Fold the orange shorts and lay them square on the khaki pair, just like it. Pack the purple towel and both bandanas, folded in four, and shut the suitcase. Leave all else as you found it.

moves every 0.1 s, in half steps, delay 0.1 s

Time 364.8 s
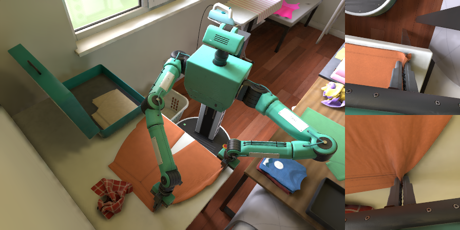C551 R494783331470590468572500431004e487706434 L589784386499600500572501431003e676700373

R530492480 L533496480499498498500
R544488474 L544492474
R542486476 L544488474499500498500
R537486479 L539486475
R533486480499498498500 L535484479
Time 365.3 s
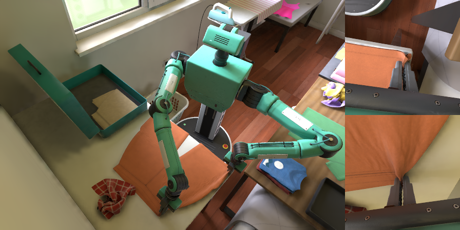C551 R502782325470590469572500431004e497709431 L597783381499600500573500431003e686701379

R519478489 L519466492
R506468501497498497500 L501448504
R494462508495498497500 L490436510500500497500e496478498
R492462509495498497500 L489436512e492476496
R495462509497498497500 L489436512
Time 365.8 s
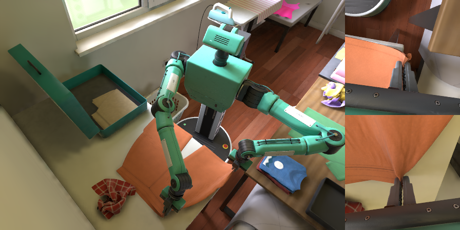C551 R506775323472590466573497432004e500707430 L600771379500600500572500431003e691700384

R496460508497498497500 L490438513
R493464511496498495500 L484440518
R486466514496498495500 L476442525499500498500
R483468517497498497500 L470444530
R483466517497498497500 L471444531
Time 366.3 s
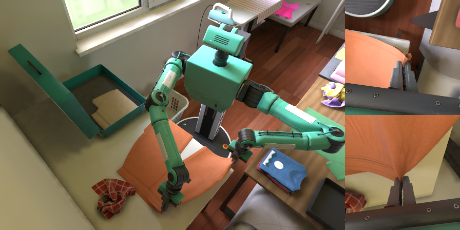C551 R504766325475590464574494433004e492699433 L596756384501600500572499431003e688695382

R486466517497498497500 L473444530e470464486
R484466518495498497500 L473444530e469460487
R481470521495498497500 L466450534e463458484
R476474525497496497500 L459454539e453458481
R476476525497496497500 L458458543e446456482
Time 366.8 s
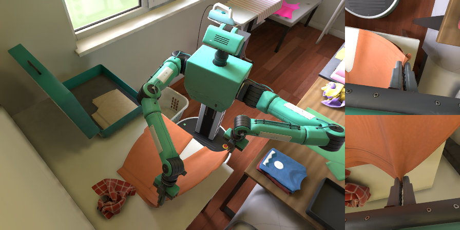C551 R499758329478589460575490435004e482692438 L587742391501600500572499431003e680685378

R476476525496498495500 L458458543
R478474526 L458458543
R476474528497498497500 L456460544
R475478526497498497500 L453466547
R472482529496498495500 L450472552e430454493
